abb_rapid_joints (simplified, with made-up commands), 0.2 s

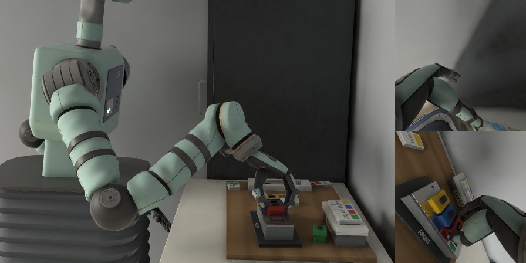R joints 28 40 -7 119 58 -118 53, 503 -326 926, 6 -35 -94, 100 10 3, 28, tips 12 18 104, 18 58 105, 3 59 105. L joints -50 -4 -7 118 23 -26 84, 199 216 673, 63 -58 -51, -28 -79 54, 81, tips 13 10 103, 18 -89 104, 3 -89 105. Torso joints 238. Base. Camera 417 -1433 1301, -7 98 -20, 100 7 0
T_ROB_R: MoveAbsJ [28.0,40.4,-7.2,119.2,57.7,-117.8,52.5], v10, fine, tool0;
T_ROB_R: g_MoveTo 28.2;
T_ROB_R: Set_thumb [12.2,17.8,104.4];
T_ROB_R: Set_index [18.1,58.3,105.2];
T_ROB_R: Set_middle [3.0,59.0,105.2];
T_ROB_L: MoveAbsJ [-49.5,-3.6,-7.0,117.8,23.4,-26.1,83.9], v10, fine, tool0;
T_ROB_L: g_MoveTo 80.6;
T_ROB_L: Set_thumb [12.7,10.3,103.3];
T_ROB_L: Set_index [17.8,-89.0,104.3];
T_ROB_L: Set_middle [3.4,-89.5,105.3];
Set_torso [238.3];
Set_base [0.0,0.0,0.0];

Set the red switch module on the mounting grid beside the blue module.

T_ROB_R: MoveAbsJ [27.3,40.3,-7.6,119.0,56.7,-116.6,52.0], v30, fine, tool0;
T_ROB_R: g_MoveTo 13.7;
T_ROB_R: Set_thumb [14.6,42.7,96.5];
T_ROB_R: Set_index [17.3,41.8,100.2];
T_ROB_R: Set_middle [3.3,49.4,102.2];
T_ROB_L: MoveAbsJ [-49.5,-3.6,-7.0,117.9,23.4,-26.2,84.0], v10, fine, tool0;
Set_base [-0.1,-0.1,0.0];
